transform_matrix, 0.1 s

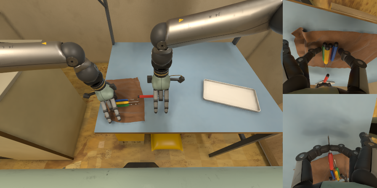R 474 -95 53, -12 -8 -99, -99 5 12, 0, tips 0 -9 128, 23 83 143, 0 6 130, -23 82 143. L 464 129 21, 3 -26 -96, 99 12 0, 45, tips 0 32 145, 23 -102 129, 0 -30 147, -23 -103 129. Base. Camera 128 0 575, 57 -1 -82, -1 -100 0
right matrix: -0.045 -0.992 -0.121 0.474 -0.995 0.055 -0.079 -0.095 0.085 0.117 -0.989 0.053; gripper: 0.000; thumb: 0.000 -0.009 0.128; index: 0.023 0.083 0.143; middle: 0.000 0.006 0.130; ring: -0.023 0.082 0.143
left matrix: -0.120 0.992 0.034 0.464 0.957 0.124 -0.261 0.129 -0.263 0.001 -0.965 0.021; gripper: 0.045; thumb: 0.000 0.032 0.145; index: 0.023 -0.102 0.129; middle: 0.000 -0.030 0.147; ring: -0.023 -0.103 0.129
base: 0.000 0.000 0.000

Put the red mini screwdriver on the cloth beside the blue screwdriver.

right matrix: 0.081 -0.990 -0.119 0.486 -0.993 -0.070 -0.094 -0.051 0.085 0.126 -0.988 0.051; thumb: 0.000 -0.007 0.127; index: 0.023 0.084 0.143; middle: 0.000 0.002 0.128
left matrix: -0.119 0.992 0.034 0.464 0.957 0.124 -0.262 0.129 -0.264 0.001 -0.964 0.021
